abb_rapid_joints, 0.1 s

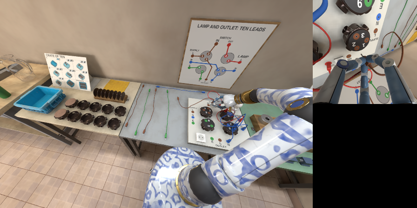R joints 52 37 26 96 27 53 -107, 548 -140 134, 31 52 -80, 40 69 60, 4, tips 0 -6 144, 12 4 145, -11 5 145. Torso joints 519. Base. Head 12 52. Camera 14 166 717, 61 12 -78, 20 -98 0
MoveAbsJ [52.5,37.1,26.5,95.8,27.1,53.3,-107.5], vmax, fine, tool0;
g_MoveTo 4.0;
Set_thumb [0.0,-5.7,144.3];
Set_index [11.5,4.5,145.3];
Set_middle [-11.1,4.6,145.5];
Set_torso [519.0];
Set_base [0.0,0.0,0.0];
Set_head [11.6,51.6];

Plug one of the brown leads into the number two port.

MoveAbsJ [52.6,39.0,26.4,96.1,26.9,51.9,-108.8], vmax, fine, tool0;
g_MoveTo 3.8;
Set_thumb [0.0,0.4,141.1];
Set_index [-14.5,-2.6,128.3];
Set_middle [14.9,-2.4,128.5];
Set_base [0.1,-0.1,0.0];
